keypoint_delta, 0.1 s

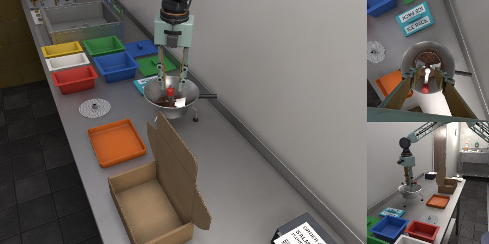R -10 587 887, -1 100 -1, 100 0 -7, 48. Camera 753, 4 66 75, 100 -5 0

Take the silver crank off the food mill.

R500526500500500500500500500
